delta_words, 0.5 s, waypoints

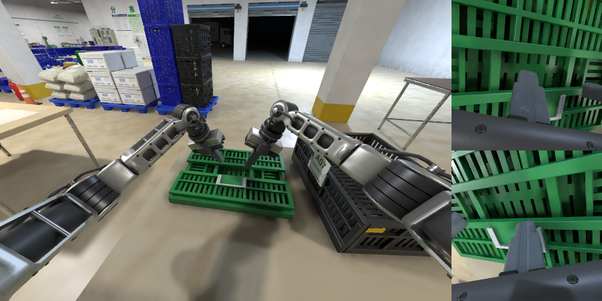R 82 363 427, -41 91 0, 90 40 -17, 0. L -22 364 457, 43 89 18, 89 -38 -24, 0. Base. Head 9 36. Camera 455, 0 58 81, 100 0 0

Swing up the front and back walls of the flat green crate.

R left 6 down 33 away 3 tipleft 1 L right 5 down 33 away 4 B500500500
